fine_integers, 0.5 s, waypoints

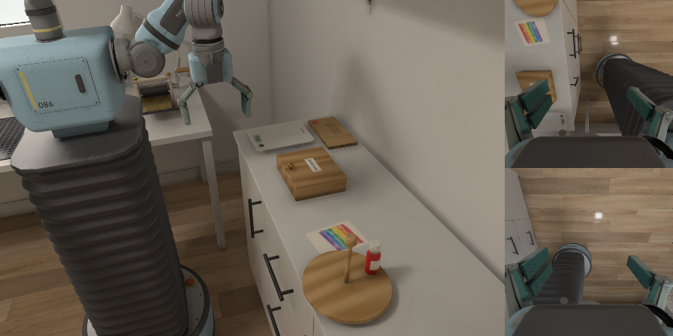R 553 -212 188, 0 0 -100, 0 -100 0, 120. L 282 346 334, 0 0 -100, 0 -100 0, 120. Camera 1044 260 701, -82 17 -55, 24 97 -6
55290,-21193,18828,31409,0,-20,11998,28214,34629,33399,31411,12,11,12000

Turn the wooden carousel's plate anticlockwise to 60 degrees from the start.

55278,-21193,18581,31408,-6,-23,12000,28197,34626,33077,31409,11,23,12000
